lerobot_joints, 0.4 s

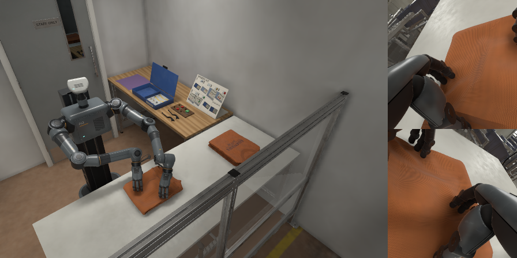R joints 69 13 -78 80 37 -98 115, 592 74 832, -1 0 -100, 82 -57 -1, 83, tips 17 -3 124, 28 96 125, 6 96 124, -17 96 121. L joints 64 37 -56 54 90 -53 -31, 743 161 834, 0 0 -100, -64 77 0, 83, tips 16 3 123, 28 -96 125, 6 -96 124, -17 -97 121. Torso joints 605. Base. Camera 1685 -451 2195, -59 54 -60, 66 75 2
{"right_j1.pos": 69.0, "right_j2.pos": 13.4, "right_j3.pos": -78.0, "right_j4.pos": 79.9, "right_j5.pos": 36.9, "right_j6.pos": -97.5, "right_j7.pos": 114.8, "right_grip.pos": 86, "right_thumb_x.pos": 16.7, "right_thumb_y.pos": -3.1, "right_thumb_z.pos": 123.7, "right_index_x.pos": 28.1, "right_index_y.pos": 96.0, "right_index_z.pos": 124.9, "right_middle_x.pos": 5.6, "right_middle_y.pos": 96.3, "right_middle_z.pos": 124.4, "right_ring_x.pos": -17.0, "right_ring_y.pos": 96.4, "right_ring_z.pos": 121.0, "left_j1.pos": 64.0, "left_j2.pos": 36.9, "left_j3.pos": -55.9, "left_j4.pos": 54.3, "left_j5.pos": 89.7, "left_j6.pos": -53.4, "left_j7.pos": -30.7, "left_grip.pos": 86, "left_thumb_x.pos": 16.5, "left_thumb_y.pos": 2.9, "left_thumb_z.pos": 123.4, "left_index_x.pos": 28.1, "left_index_y.pos": -96.3, "left_index_z.pos": 124.6, "left_middle_x.pos": 5.6, "left_middle_y.pos": -96.5, "left_middle_z.pos": 124.4, "left_ring_x.pos": -17.1, "left_ring_y.pos": -97.0, "left_ring_z.pos": 121.4, "t1.pos": 604.9, "forward.pos": 0.0, "left.pos": 0.0, "turn_left.pos": 0.0}

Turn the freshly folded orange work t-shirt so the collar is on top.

{"right_j1.pos": 68.2, "right_j2.pos": 12.8, "right_j3.pos": -78.8, "right_j4.pos": 78.7, "right_j5.pos": 36.2, "right_j6.pos": -96.4, "right_j7.pos": 115.1, "right_grip.pos": 86, "right_thumb_x.pos": 17.0, "right_thumb_y.pos": -2.8, "right_thumb_z.pos": 123.8, "right_index_x.pos": 27.6, "right_index_y.pos": 96.2, "right_index_z.pos": 124.9, "right_middle_x.pos": 5.6, "right_middle_y.pos": 96.5, "right_middle_z.pos": 124.4, "right_ring_x.pos": -16.6, "right_ring_y.pos": 96.7, "right_ring_z.pos": 121.0, "left_j1.pos": 63.4, "left_j2.pos": 36.0, "left_j3.pos": -55.8, "left_j4.pos": 53.0, "left_j5.pos": 89.7, "left_j6.pos": -52.8, "left_j7.pos": -31.8, "left_grip.pos": 86, "left_thumb_x.pos": 16.6, "left_thumb_y.pos": 2.9, "left_thumb_z.pos": 123.5, "left_index_x.pos": 28.6, "left_index_y.pos": -96.8, "left_index_z.pos": 124.5, "left_middle_x.pos": 5.6, "left_middle_y.pos": -96.2, "left_middle_z.pos": 124.4, "left_ring_x.pos": -17.5, "left_ring_y.pos": -97.1, "left_ring_z.pos": 121.3, "t1.pos": 604.9, "forward.pos": 0.1, "left.pos": 0.0, "turn_left.pos": 0.0}
